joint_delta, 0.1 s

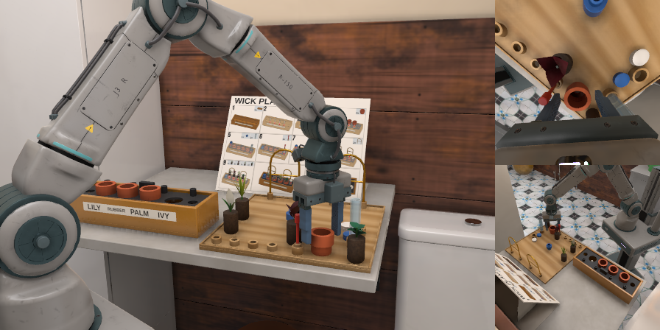R joints 9 34 -11 99 8 49 -97, 561 -159 51, 0 0 -100, 95 -30 0, 66. Torso joints 492. Camera -190 -641 427, 72 65 -25, 67 -75 -2

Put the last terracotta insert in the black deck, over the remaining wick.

R500500500500500500500460
